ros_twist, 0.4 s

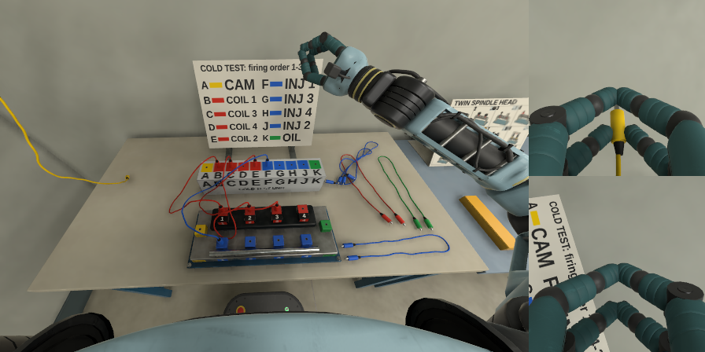R 584 -117 1271, 79 60 10, 14 -35 93, 0, tips 19 -4 129, 19 6 130, -19 5 130, -19 -5 130. L 513 498 1420, 97 -1 23, -12 -88 46, 0, tips 19 5 130, 19 -6 130, -19 -11 131, -19 14 131. Base. Head -2 52. Camera 128 -2 1415, 61 -2 -79, -4 -100 0

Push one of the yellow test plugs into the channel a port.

right_twist: {linear: {x: 0.000, y: 0.000, z: 0.000}, angular: {x: 0.00, y: 0.00, z: 0.00}}
right_gripper: {position: 0.000}
right_thumb: {thumb_x: 0.000, thumb_y: 0.000, thumb_z: 0.000}
right_index: {index_x: 0.000, index_y: 0.000, index_z: 0.000}
right_middle: {middle_x: 0.000, middle_y: 0.000, middle_z: 0.000}
right_ring: {ring_x: 0.000, ring_y: 0.000, ring_z: 0.000}
left_twist: {linear: {x: -0.078, y: 0.039, z: -0.145}, angular: {x: -0.08, y: 0.66, z: 0.04}}
left_gripper: {position: 0.000}
left_thumb: {thumb_x: 0.000, thumb_y: 0.000, thumb_z: 0.000}
left_index: {index_x: 0.000, index_y: 0.000, index_z: 0.000}
left_middle: {middle_x: 0.000, middle_y: 0.000, middle_z: 0.000}
left_ring: {ring_x: 0.000, ring_y: 0.000, ring_z: 0.000}
cmd_vel: {linear: {x: 0.000, y: 0.000}, angular: {z: 0.000}}
head: {pan: 0.00, tilt: 0.00}
